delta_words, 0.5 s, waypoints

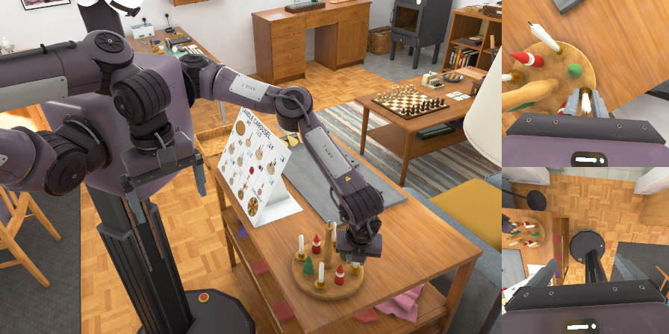R -183 409 496, 0 100 0, -85 0 -53, 110. L 221 799 658, 6 97 25, 97 0 -23, 23. Base. Camera 1651, -5 57 82, 100 9 0

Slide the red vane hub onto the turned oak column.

R left 1 tipaway 0 L left 4 up 55 near 15 tipaway 0 B500500500
